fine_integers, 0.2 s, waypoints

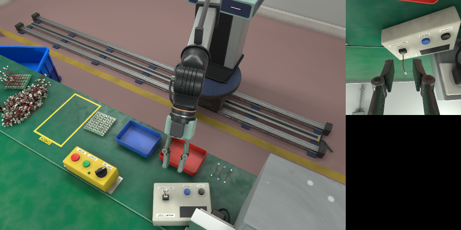R 1053 296 119, 60 14 -79, -18 98 3, 30. Camera 1376 473 786, -55 -31 -78, -49 87 0
105265,29551,11937,-2133,24748,1211,3000

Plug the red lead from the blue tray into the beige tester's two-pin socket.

102693,29026,14037,-2210,24175,927,3000
